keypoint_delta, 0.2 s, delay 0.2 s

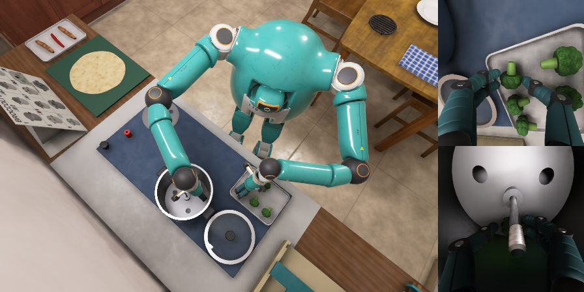R -51 949 218, 11 99 9, -68 1 74, 42, tips 0 -30 145, 12 28 147, -12 31 147. L 152 979 221, -21 97 -11, 86 24 46, 36, tips 0 27 145, 12 -25 146, -12 -26 147. Base. Camera 1028, 4 92 40, 100 -4 0

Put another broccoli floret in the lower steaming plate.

R500489500503501497497501503t500498500i500503500m500500500 L500493500486496492514503507t500494498i500503499m500505499 B500500500
